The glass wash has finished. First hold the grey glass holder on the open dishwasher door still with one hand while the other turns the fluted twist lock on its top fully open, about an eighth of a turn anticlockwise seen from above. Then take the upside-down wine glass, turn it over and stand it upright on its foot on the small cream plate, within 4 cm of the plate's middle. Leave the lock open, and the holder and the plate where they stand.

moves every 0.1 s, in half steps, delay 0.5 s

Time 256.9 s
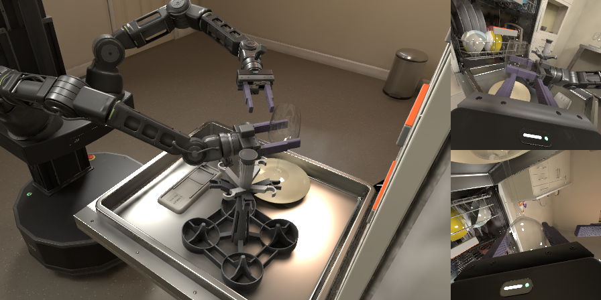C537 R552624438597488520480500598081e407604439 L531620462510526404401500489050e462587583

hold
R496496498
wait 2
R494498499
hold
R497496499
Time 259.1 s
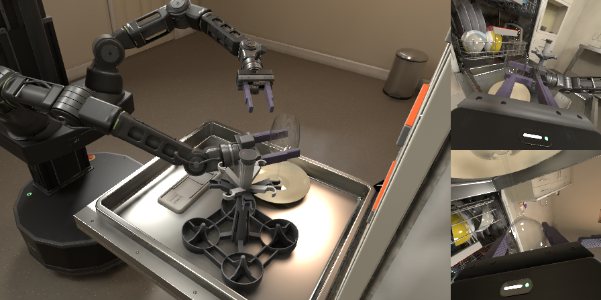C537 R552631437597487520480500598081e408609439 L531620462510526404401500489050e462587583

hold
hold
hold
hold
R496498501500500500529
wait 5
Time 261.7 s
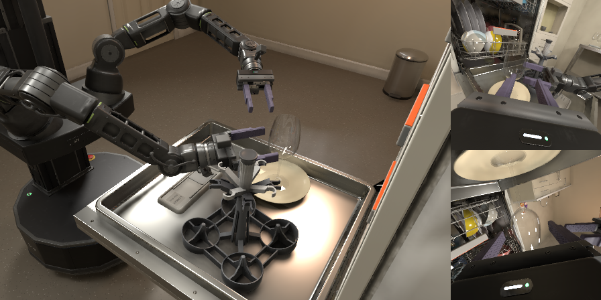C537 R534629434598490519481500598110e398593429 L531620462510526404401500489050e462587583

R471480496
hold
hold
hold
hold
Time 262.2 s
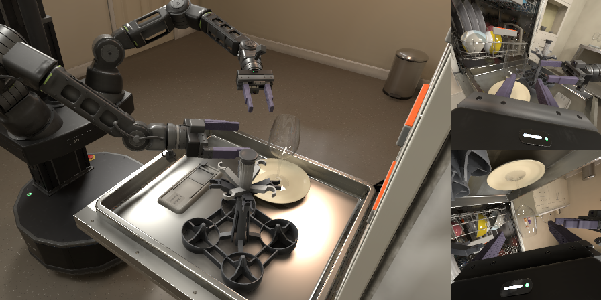C537 R516624430597515519481500598110e380569429 L531620462510526404401500489050e462587583

hold
R498498501
R499498503
hold
hold
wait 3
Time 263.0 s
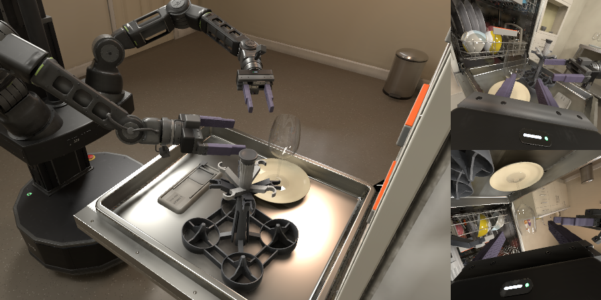C537 R514622430596518520480500598110e377566429 L531620462510526404401500489050e462587582

hold
hold
hold
hold
hold
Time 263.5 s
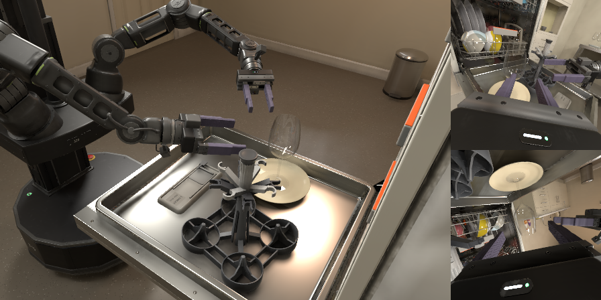C537 R514622430596518520480500598110e377566429 L531620462510526404401500489050e462587582

hold
hold
hold
hold
hold
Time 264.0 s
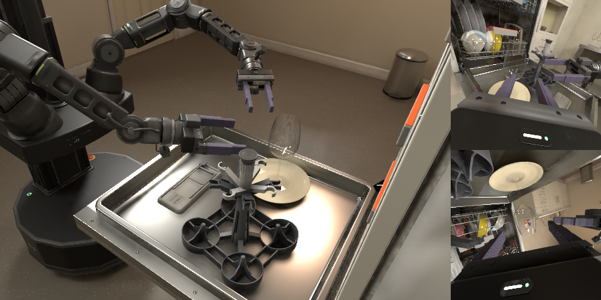C537 R514622430596518520480500598110e377566429 L531620462510526404401500489050e462587582

done
